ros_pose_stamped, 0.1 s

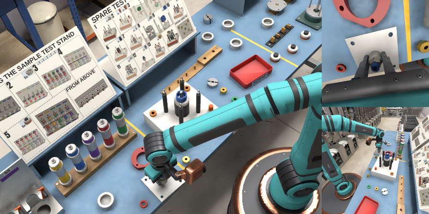R 488 336 24, 0 0 -100, -32 -95 0, 32. Camera 134 782 1216, 35 -49 -80, -86 -50 -7
pose: {position: {x: 0.4877, y: 0.3365, z: 0.0235}, orientation: {x: -0.987, y: 0.163, z: 0.001, w: 0.001}}
gripper: {position: 0.0315}

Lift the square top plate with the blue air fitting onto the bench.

pose: {position: {x: 0.4880, y: 0.3364, z: 0.0232}, orientation: {x: -0.986, y: 0.168, z: -0.002, w: 0.000}}
gripper: {position: 0.0433}
